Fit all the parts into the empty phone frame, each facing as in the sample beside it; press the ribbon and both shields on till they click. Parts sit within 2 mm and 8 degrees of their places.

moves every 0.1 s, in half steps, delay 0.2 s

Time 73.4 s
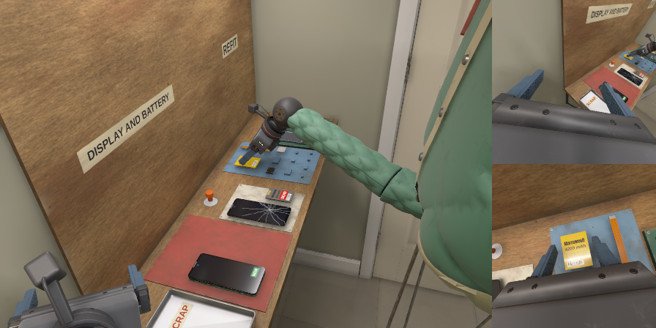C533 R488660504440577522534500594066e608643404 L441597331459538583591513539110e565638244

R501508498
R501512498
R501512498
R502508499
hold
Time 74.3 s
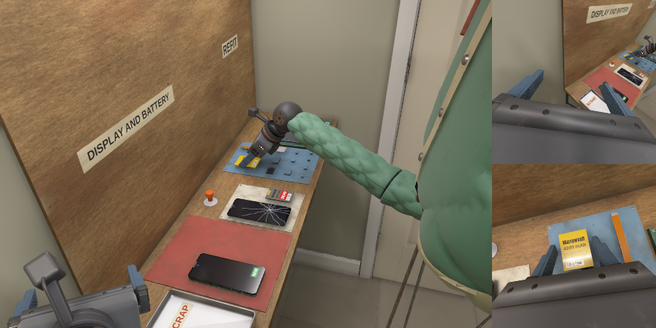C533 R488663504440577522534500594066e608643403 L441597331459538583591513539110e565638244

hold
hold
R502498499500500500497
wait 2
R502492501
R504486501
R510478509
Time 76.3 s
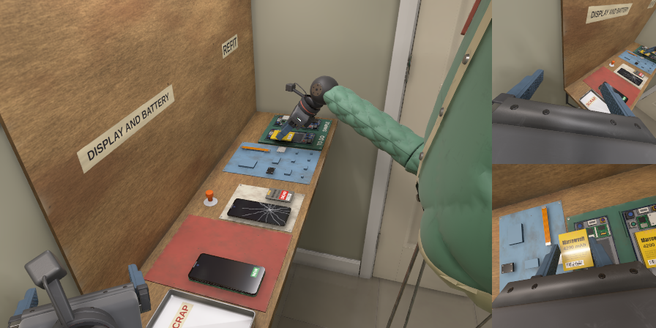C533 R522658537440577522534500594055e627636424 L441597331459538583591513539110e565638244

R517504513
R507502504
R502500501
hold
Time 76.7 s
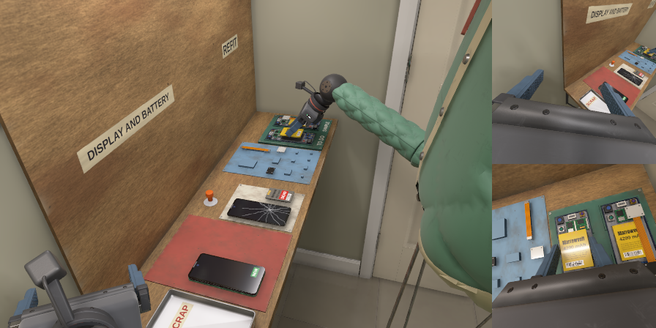C533 R528660542440577522534500594055e628635425 L441597331459538583591513539110e565638244

hold
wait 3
R501494496
hold
R501496496
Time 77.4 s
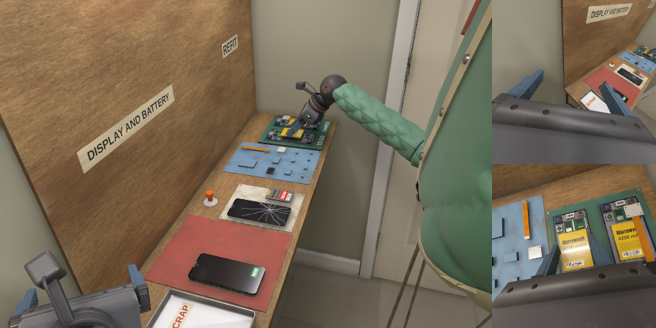C533 R528660543440577522534500594055e628635425 L441597331459538583591513539110e565638244

hold
hold
R501502498
R501506498
R501510496
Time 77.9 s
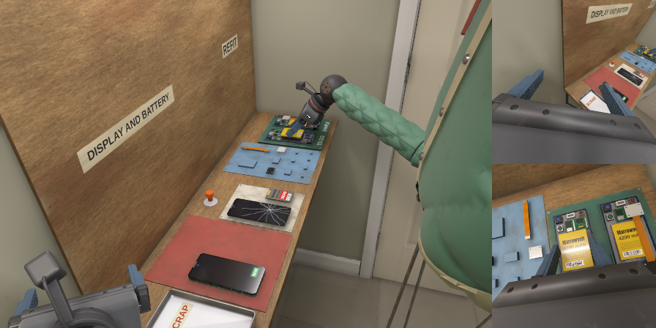C533 R528660542440577522534500594055e628635425 L441597331459538583591513539110e565638244

R503510497
R502506499
R501500498500500500506
hold
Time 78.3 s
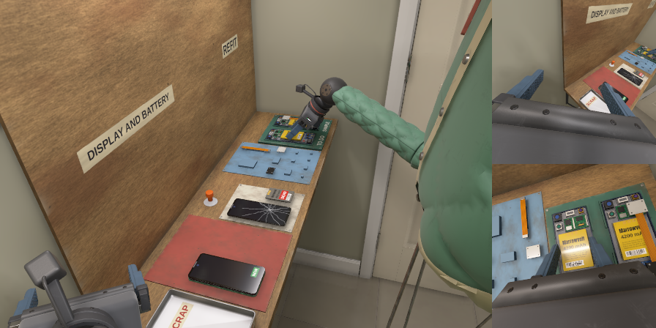C533 R528663542440577522534500594055e628635424 L441597331459538583591513539110e565638244

R501496498
hold
hold
hold
R501492498
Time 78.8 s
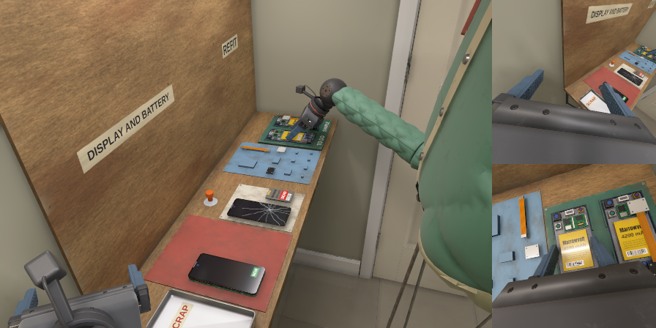C533 R528663542440577522534500594061e628635424 L441597331459538583591513539110e565638244

R499486496
R491478493
R481474486500500500462e494500507
R459474476
R439480465
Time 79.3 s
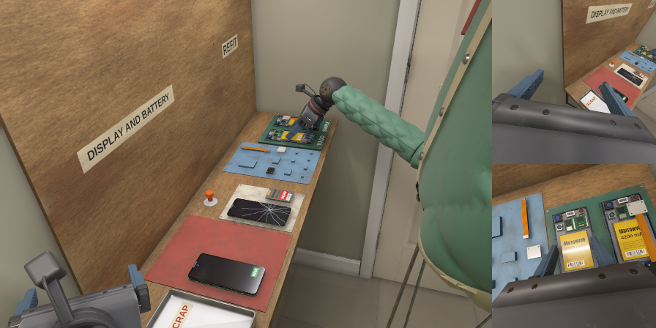C533 R527661542440577522534500594061e627635425 L441597331459538583591513539110e565638244

R421486455499500498500
R413492453
R411498453499500498500e446510493
R422504458
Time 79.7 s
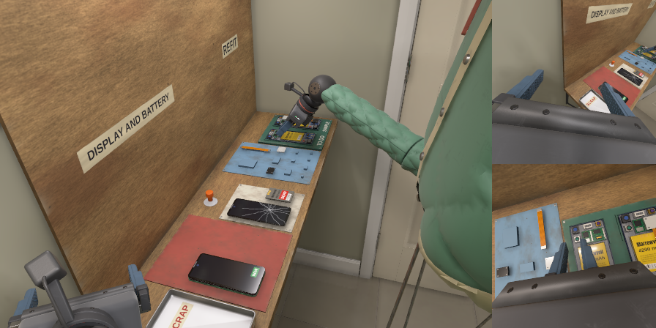C533 R513658535441578521534500594023e618638423 L441597331459538583591513539110e564638244

R439506465501500498500
R454508473
R472508482
R484508489
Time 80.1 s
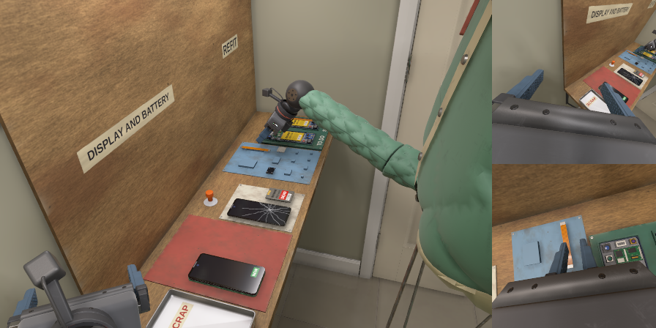C533 R499659528442578521534500594023e611639422 L441597331459538583591513539110e565638244

R493504494
hold
hold
hold
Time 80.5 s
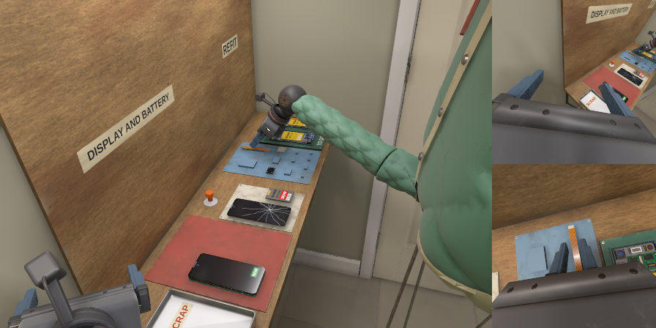C533 R495661526442579521534500594023e608640420 L441597331459538583591513539110e565638244

R501502498
R499508498
R499512496
R501512496
hold
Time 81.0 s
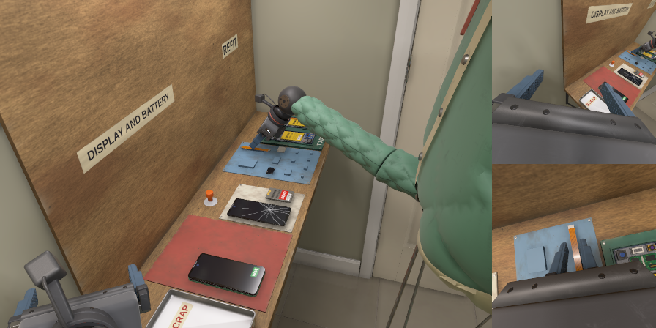C533 R495663526442579521534500594023e608640420 L441597331459538583591513539110e565638244

R502502499
hold
R501496498500498500487
hold
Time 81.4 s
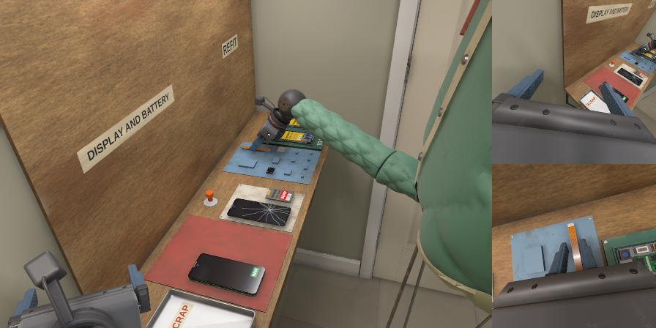C533 R495665525442579521534500594023e608640419 L441597331459538583591513539110e565638244

R501496498500500500500
R501498498500500500497
hold
hold
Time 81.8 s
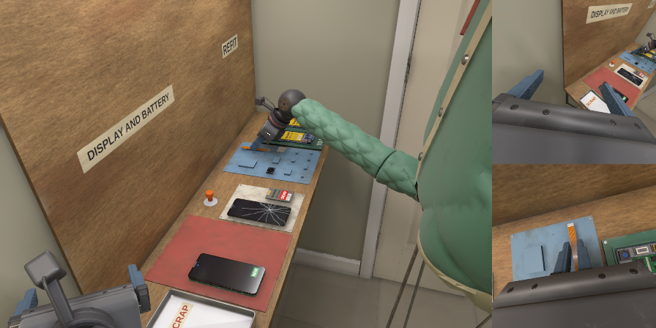C533 R495664525442579521533500594012e608640420 L441597331459538583591513539110e565638244

R501492498
R502486499
R512478503e507496512
R526472511e516494517
R547470525e527492522
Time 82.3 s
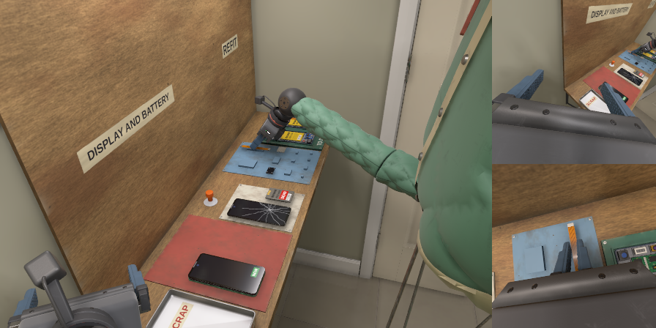C533 R495663526442579520533500594012e609639420 L441597331459538583591513539110e565638244

R568472539e536490527
R586478551e546486529
R593484555e550484530
R593490555e548482528
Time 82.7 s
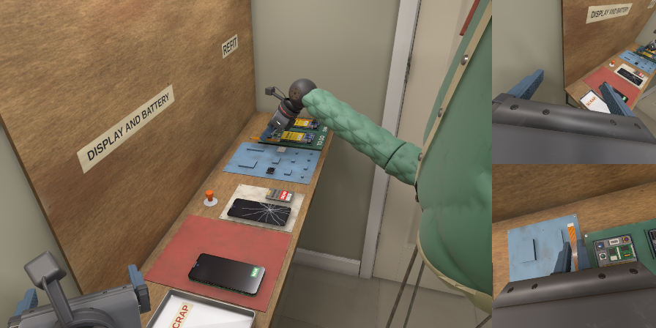C533 R508658533442579520533500594012e617638425 L441597331459538583591513539110e565638244

R586496551e543484524
R570498540e532488519
R556504530e525490515
R533506517e514494510
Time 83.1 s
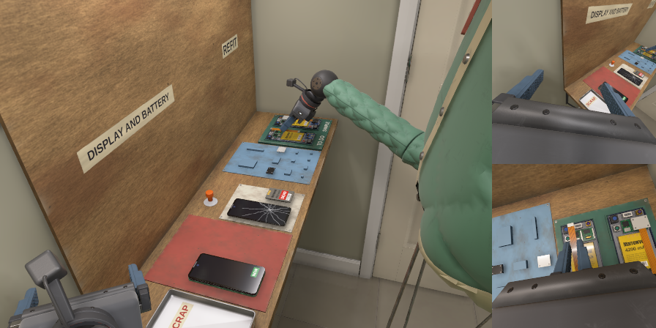C533 R525657544442579520533500594012e626634429 L441597331459538583591513539110e565638244

R520504510
R508504502
hold
R501498498
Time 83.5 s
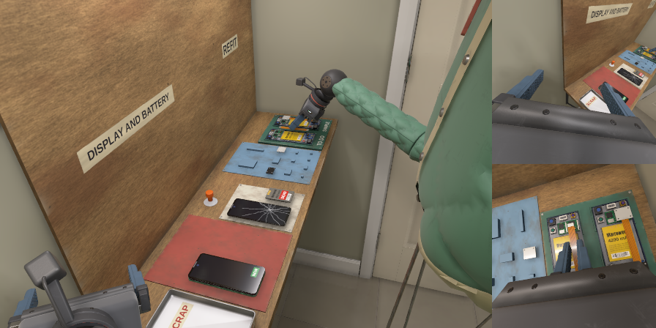C533 R530659547442579520533500594012e629634430 L441597331459538583591513539110e564638244

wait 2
R501502496
R501508496
R501512496
R501512498
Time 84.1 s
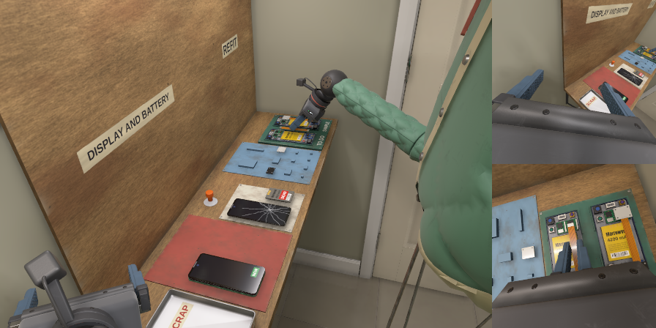C533 R530660547442579520533500594012e628634430 L441597331459538583591513539110e565638244

R501506498
R501500498500500500506
hold
hold
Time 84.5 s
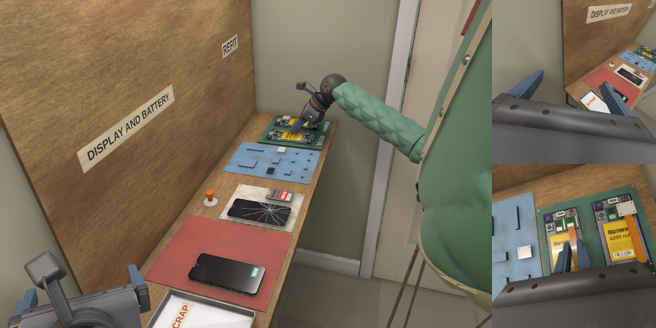C533 R530663547442579520533500594012e628634429 L441597331459538583591513539110e564638244

hold
hold
R502496499
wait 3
R501492498
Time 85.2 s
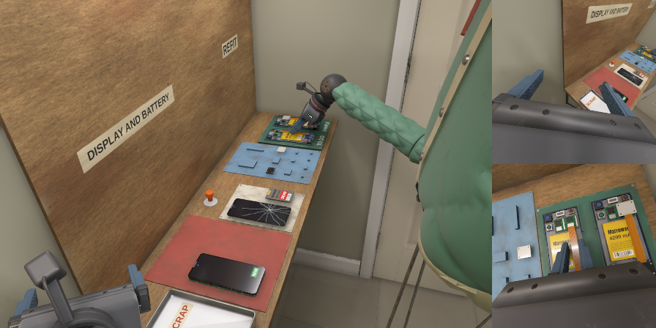C533 R530663547442579520533500594018e628634429 L441597331459538583591513539110e565638244

R501488498
hold
hold
R501496498500500500482
hold
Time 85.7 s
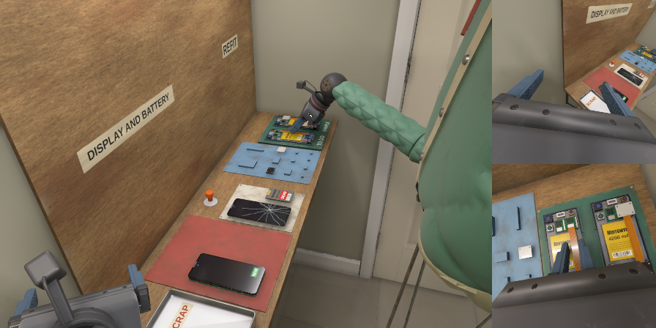C533 R530662547442579520533500594018e628634430 L441597331459538583591513539110e564638244

hold
R501496496
hold
R501498496
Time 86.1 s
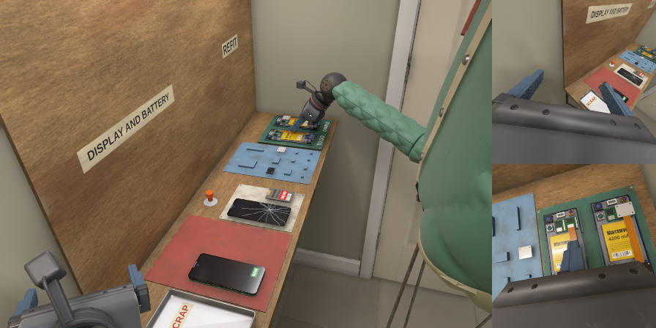C533 R530662547442579520533500594000e628634430 L441597331459538583591513539110e564638244

R501502498
R501506498
R501506498
R501510498
R501512498
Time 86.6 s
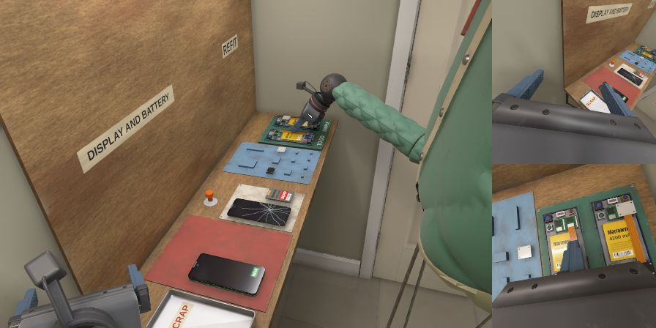C533 R530662547442579520533500594000e628634429 L441597331459538583591513539110e565638244

R501512498
hold
hold
R501506498
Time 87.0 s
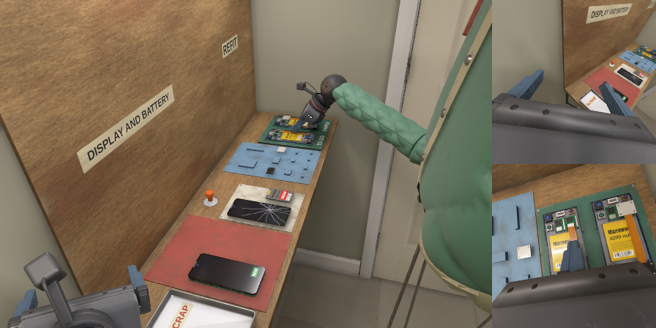C533 R530663547441578521533500594000e628634429 L441597330459538583591513539110e564638244

R499500498
R496486493
R492472483500500500540
R481468457502500501540
R468474429501500502540e499512458
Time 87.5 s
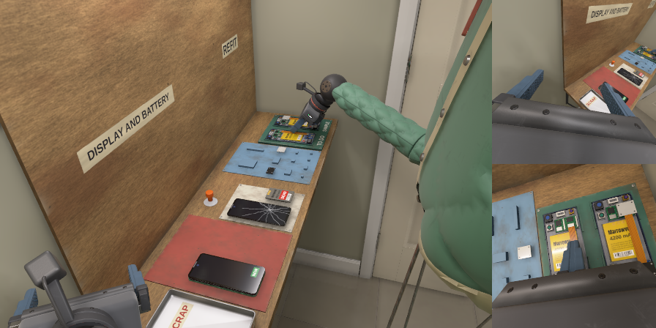C533 R529662546442579520533500594000e628634429 L441597331459538583591513539110e564638244

R458486410501500502537e495516445
R459496414501500502500e491516442
R462506425501500504500e488514447
R472510445
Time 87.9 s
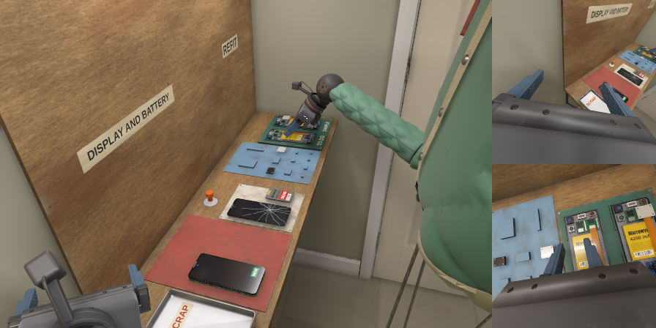C533 R523658532441578521533500594041e627637418 L441597330459538583591513539110e565638244

R483512464
R491510479
hold
R501502496
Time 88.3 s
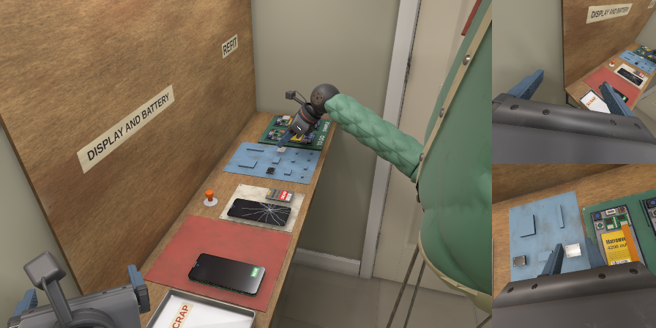C533 R517660523440577522533500594041e626639412 L441597331459538583591513539110e564638244

hold
hold
hold
R501502498
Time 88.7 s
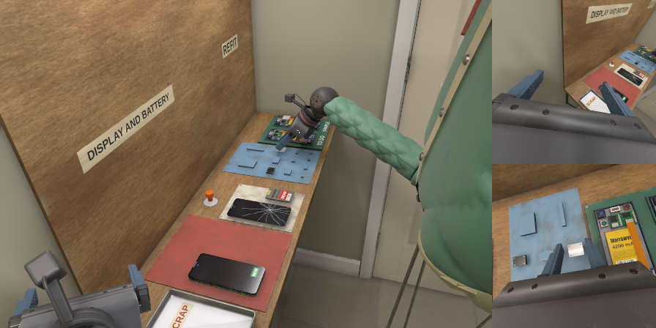C533 R517661522440577521533500594041e626639411 L441597331459538583591513539110e565638244

R501508498
R499512496
R501510496
R501506498
hold
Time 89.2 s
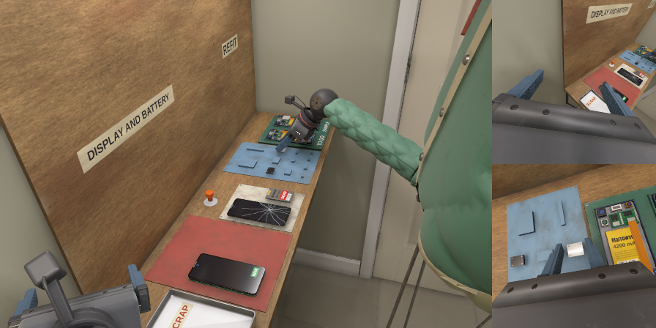C533 R517664522440577521533500594041e625639411 L441597331459538583591513539110e565638244

hold
R501498496500500500487
hold
hold
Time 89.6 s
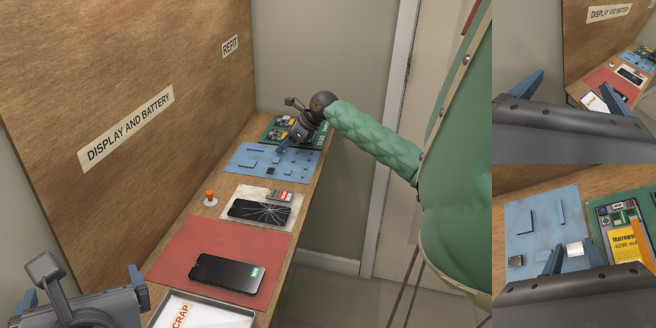C533 R517665522440577521533500594041e625639410 L441597331459538583591513539110e565638244

hold
hold
R501496498500500500496
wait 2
R502492499
R502486501
R502476509
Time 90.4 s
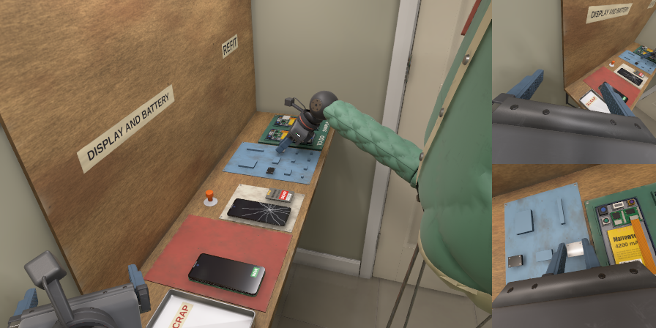C533 R517665522440577521533500594030e625639411 L441597331459538583591513539110e565638244

R500468523
R500466552e490492553
R500472575e485488570
R500480591e478484579
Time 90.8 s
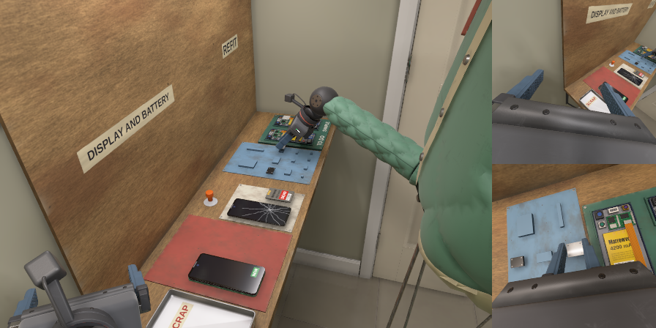C533 R517660525440577521533500594030e624638416 L441597331459538583591513539110e565638244

R500488591e475484576
R499494581e476484564
R500500560e480488549
R503502536
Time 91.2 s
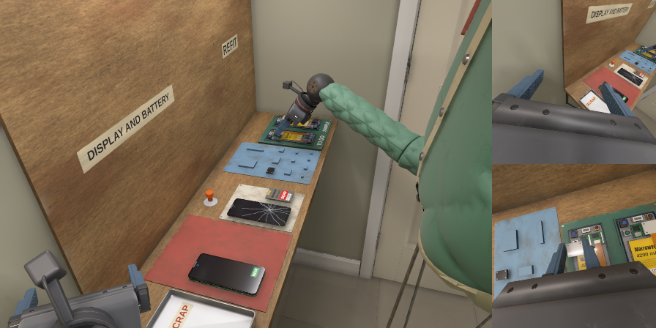C533 R517658544440577521533501594030e620635431 L441597331459538583591513539110e565638244

R503504519
R500502506
hold
R501498498
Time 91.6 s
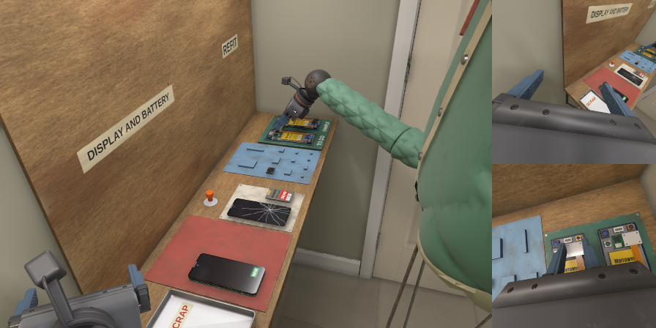C533 R517659551440577521533500594030e618634435 L441597331459538583591513539110e565638244

hold
hold
hold
R501502496
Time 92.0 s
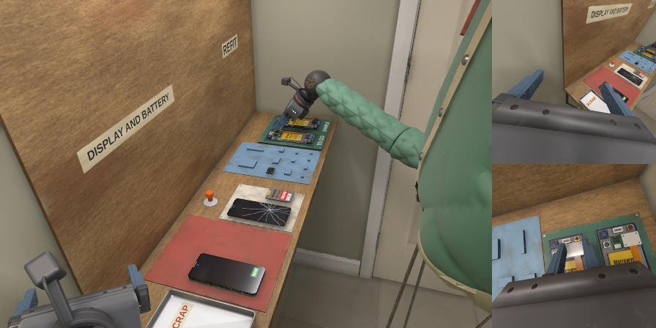C533 R517659552440577521533500594030e618634435 L441597331459538583591513539110e565638244

R501508496
R501512496
R501510498
R501506498
R501502498502500501510
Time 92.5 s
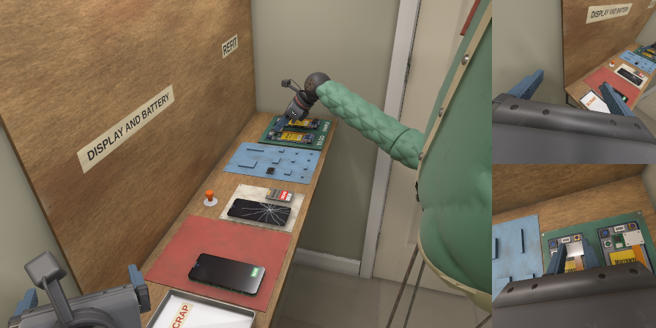C533 R517662551440577521533500594030e618634435 L441597331459538583591513539110e565638244

R501498496502500501506
hold
hold
hold
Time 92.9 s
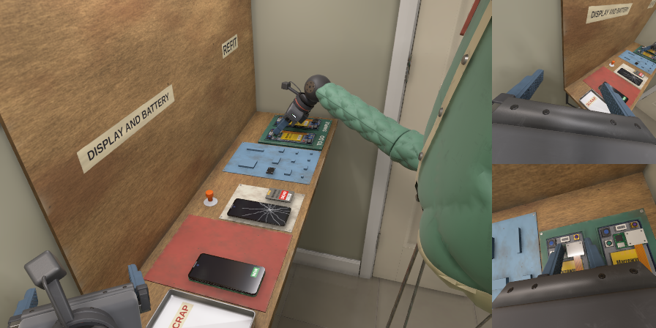C533 R517663551439577522533500594037e618634434 L441597331459538583591513539110e565638244

hold
R501490498
R501484498
hold
R501490498
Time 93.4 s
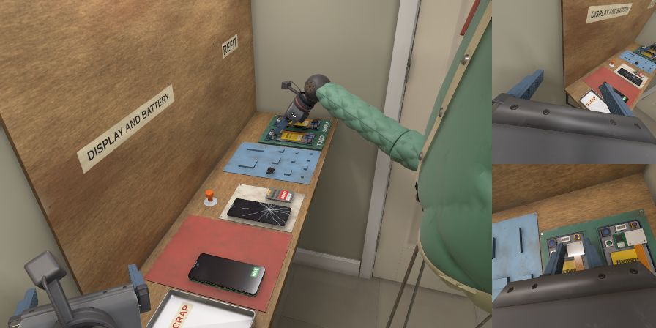C533 R516662551439577522533500594036e618634434 L441597331459538583591513539110e565638244

hold
R501496498500500500473
hold
hold
